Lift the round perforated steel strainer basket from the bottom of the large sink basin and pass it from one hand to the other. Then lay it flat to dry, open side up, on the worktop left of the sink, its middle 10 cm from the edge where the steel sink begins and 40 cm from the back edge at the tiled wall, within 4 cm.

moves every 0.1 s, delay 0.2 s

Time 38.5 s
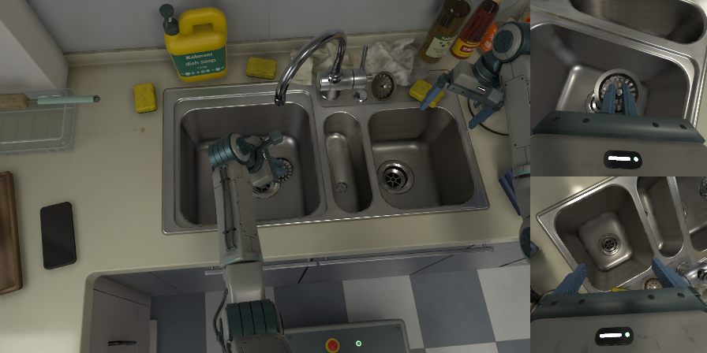C568 R600707369474595484407480532110e623671290 L511741353554582517530501404010e493685255

R475520464487517511500 L533478469499507499500
R475519463487517510500 L534481468499507500500
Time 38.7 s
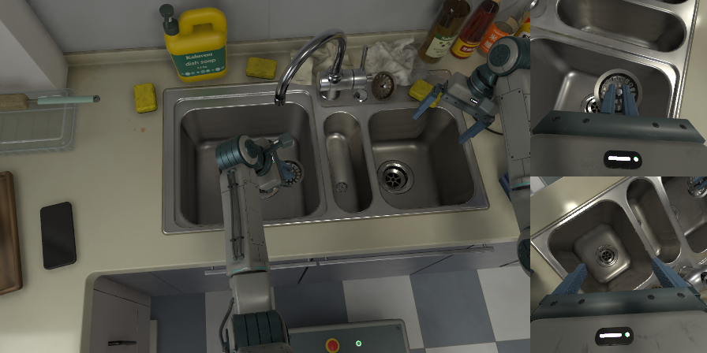C568 R596711364467592481412477542110e623674286 L516737348555582515526501403010e496687250

R475518463487517510500 L535484467500508500500
R475516463487517510500 L535488466500508500500
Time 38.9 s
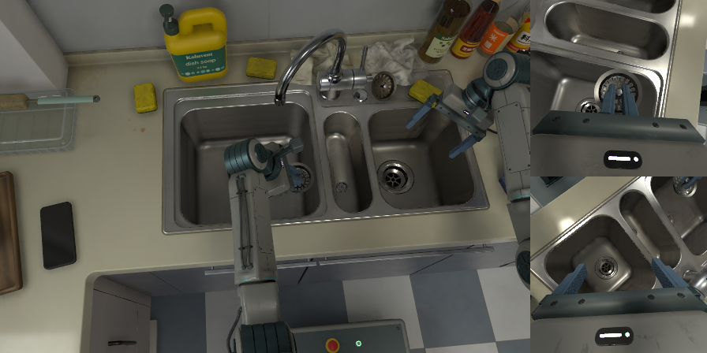C568 R592714358459589478418476552110e623677282 L521733343556582513522500402010e499689246

R475515462487517510500 L536493465500507500500
R476514462487517510500 L536496465500507500500
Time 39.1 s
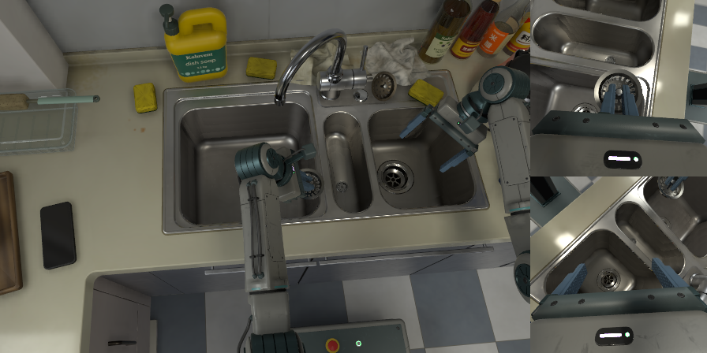C568 R588717352452585476425476562110e623681277 L527731338556582510518500402010e503690243

R476514462486516510500 L536499465500506500500
R476514463486516510500 L536501465500506499500
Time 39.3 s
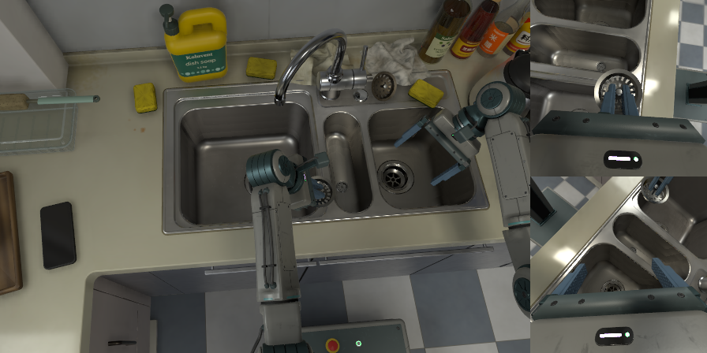C568 R584720346445580475433477571110e622683271 L533730332556582508514500401010e508692239

R476513463486516510500 L536502466500506499500
R477512463486517510500 L535505467500506500500
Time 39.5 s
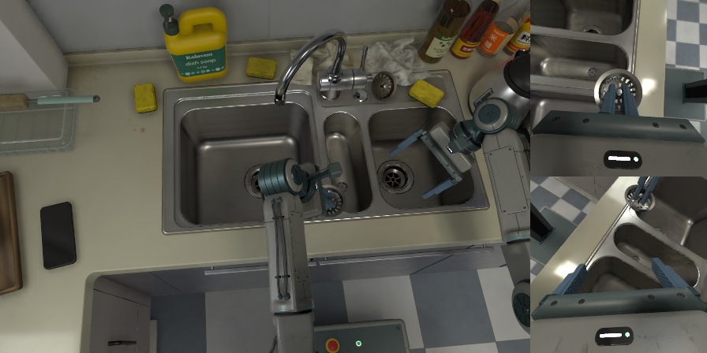C568 R580723340439575474441479578110e622686265 L539730327557582506510501401010e513693234

R477511463486517510500 L531510470500505500500
R477511463486516510500 L525515475500504500500
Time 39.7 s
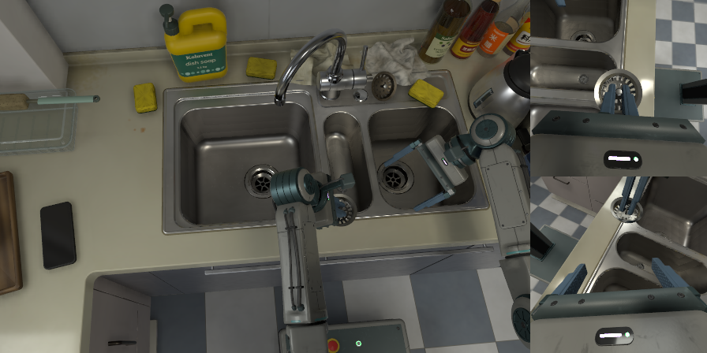C568 R576725334432569474450483585110e622688259 L545731321557582504507500400010e519693230

R477511465487516510500 L518517482499503500500
R479510467487515509500 L511517488
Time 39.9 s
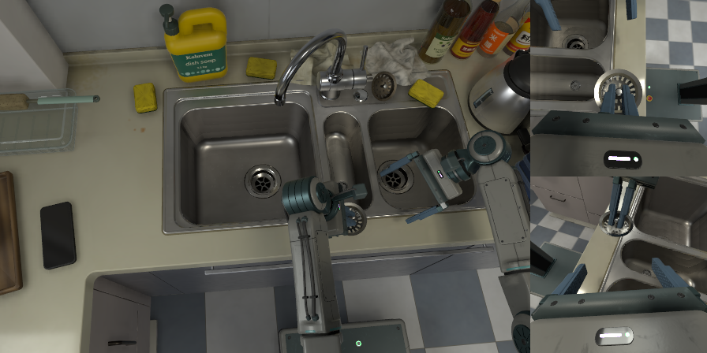C568 R572727328426563476460487591110e622690252 L550732317557582503504501400010e525693226

R482509473489513507500 L506514493
R487506479492510506500 L504511495500501500500
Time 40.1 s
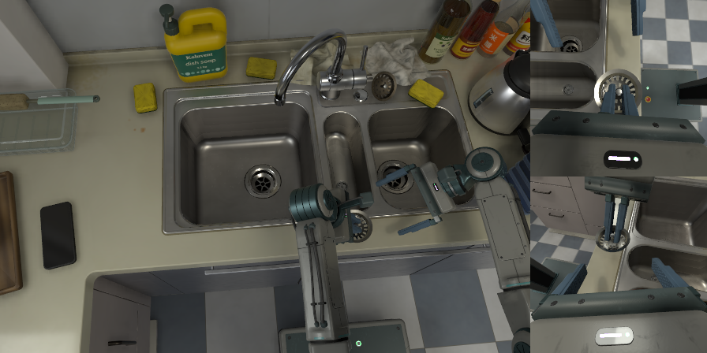C568 R569729322421557478468492595110e621692246 L553736314557582501502500400010e529693223

R492503486 L503507497
R496501493498503502500
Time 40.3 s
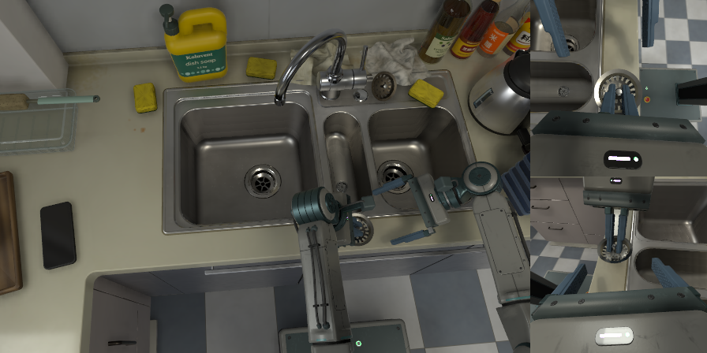C568 R566731317417552480476498597110e620693240 L554738313557582501502500400010e530692222

hold
hold
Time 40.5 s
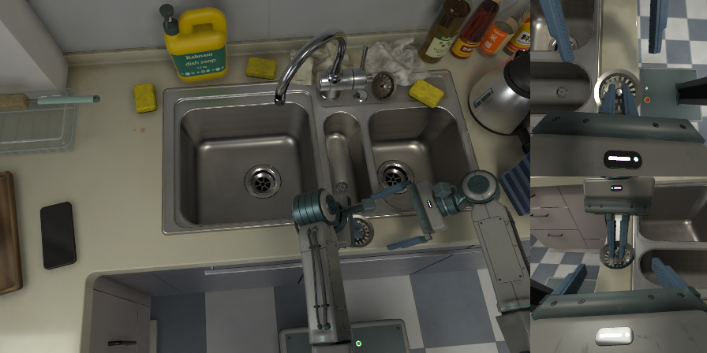C568 R564731315415550482479499598110e620693236 L554739312557582500501500400010e530692222

R500499499
hold
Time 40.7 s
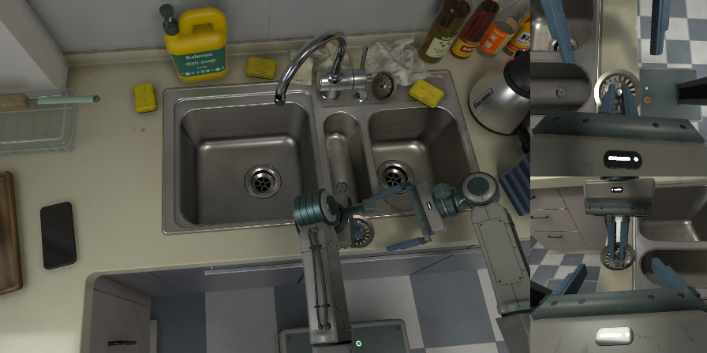C568 R564732315415550482480500598110e620693235 L554740312557582500501500400010e530692222

hold
hold
R500498498 L499499500
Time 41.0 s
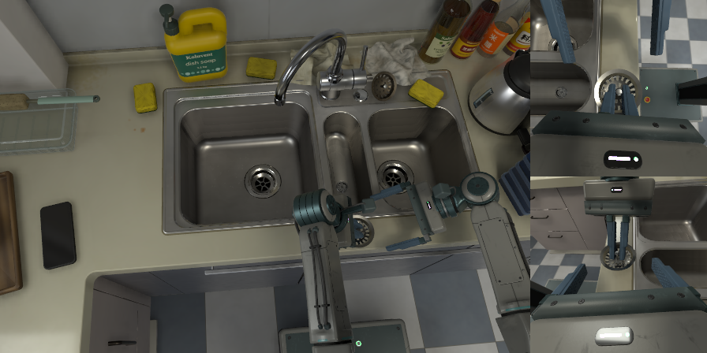C568 R564732315415550482480500598110e620693235 L554740312557582500501500400010e530692222

R500497498
hold
hold
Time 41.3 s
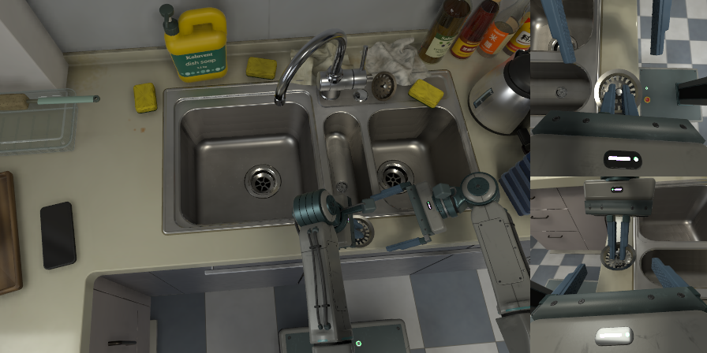C568 R564732315415550482480500598110e620693235 L554740312557582500501500400010e530692222

R500499499
hold
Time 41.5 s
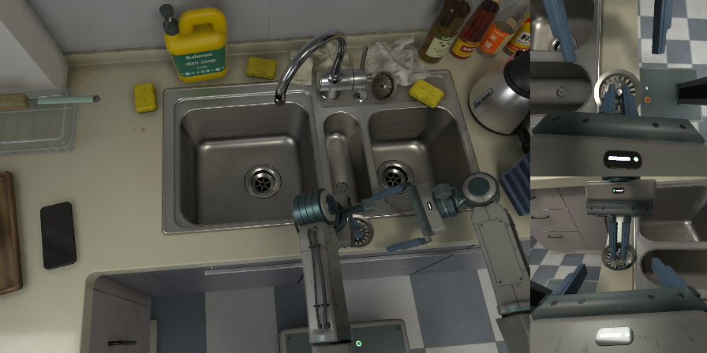C568 R564731315415550482480500598110e620693235 L554740313557582500501500400010e530692222

hold
L500499499501500500512
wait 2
L500498499500500500500
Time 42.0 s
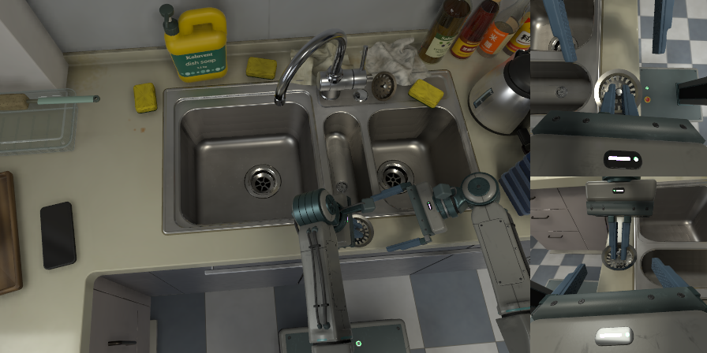C568 R564731315415550482480500598110e620693235 L554740313557582501501500400010e530692222

hold
hold
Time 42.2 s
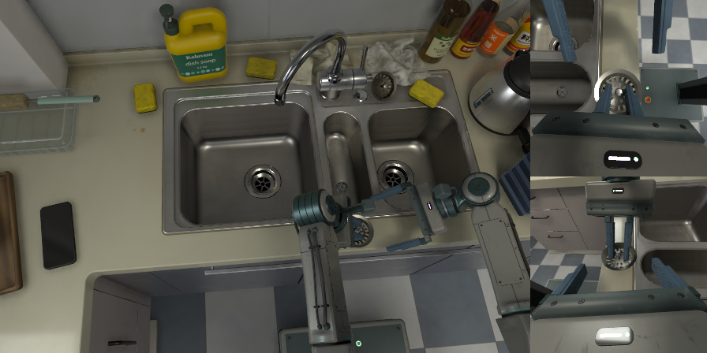C568 R564731315415550482480500598110e620693235 L554740313557582501501500400022e530692222

L497494500
L491485500
L485470502500499499508
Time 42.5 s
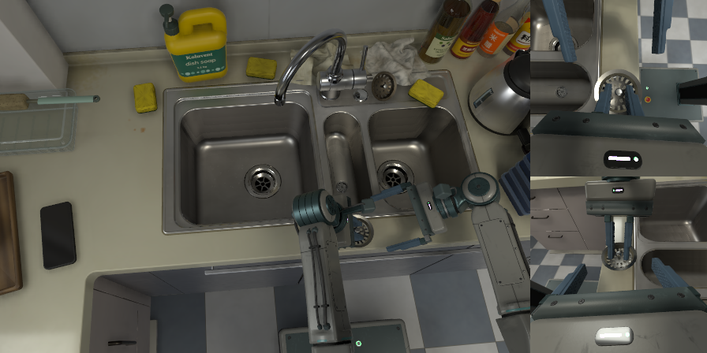C568 R564731315415550482480500598110e620693235 L554740313557582501501500400022e530692222

L481455505500496496500
L483444510501494493500
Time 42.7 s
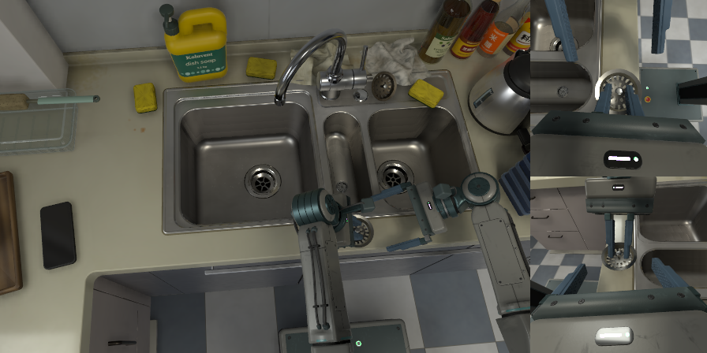C568 R564731315415550482480500598110e620693235 L553738313557582501501500400022e529693222

L487439514501492491500
L492442514500492491500
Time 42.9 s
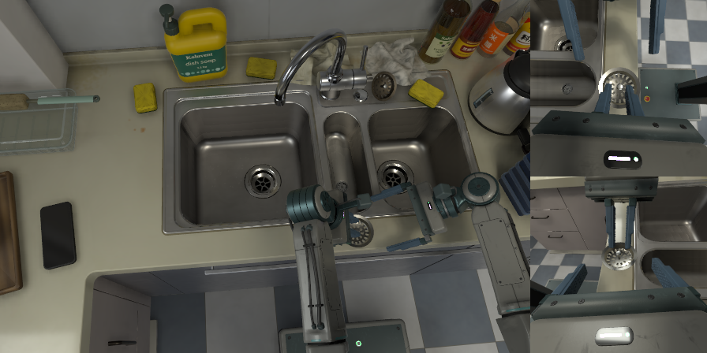C568 R564731315415550482480500598110e620693235 L550732314558581502503500400022e527693222

L495451513500493493500
L497466508
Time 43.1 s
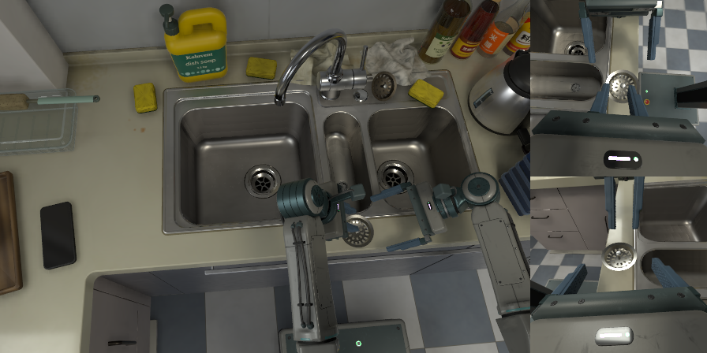C568 R564731315415550482480500598110e620693235 L548722316562578505507501400030e523693224

L499481504
hold
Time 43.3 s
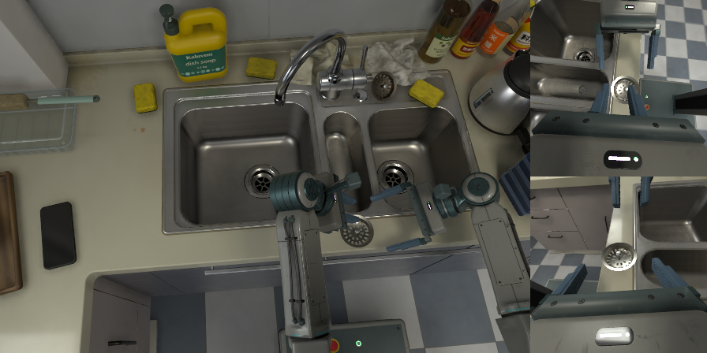C568 R564731315415550482480500598110e620693235 L547713318565576508512500401030e520693226

hold
hold
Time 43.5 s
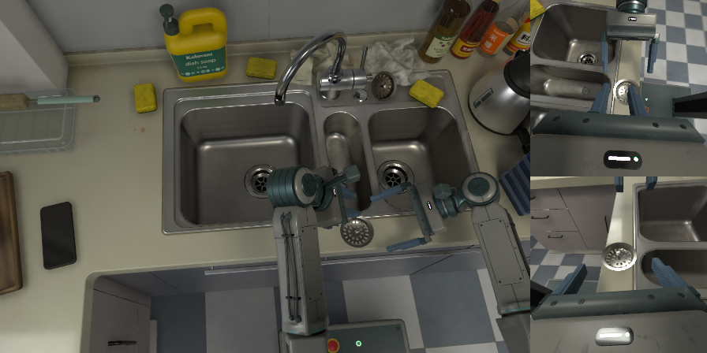C568 R564731315415550482480500598110e620693235 L546710319566575509513500401030e519693228

hold
R491504498
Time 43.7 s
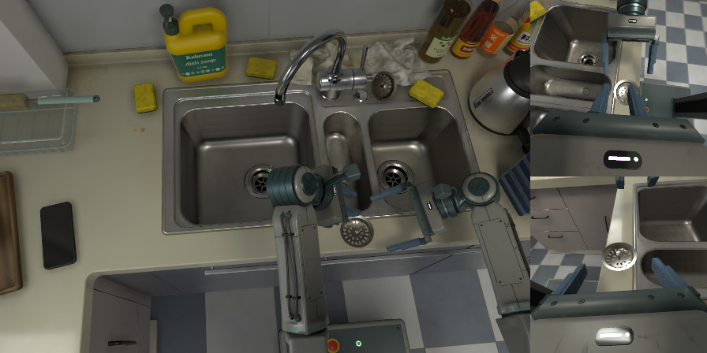C568 R564731315415550482480500598110e620693235 L546709319566575509513500401030e519693228

R481510496
R471516494
R467519494 L499499499
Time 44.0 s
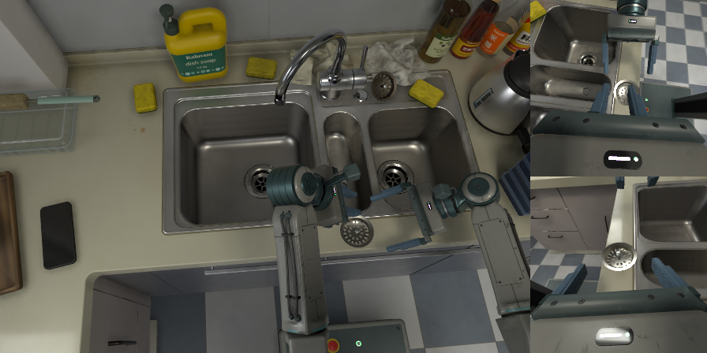C568 R564732315415550482480500598110e619693235 L546709319566575509513500401030e519693228

R469518494
R476514495
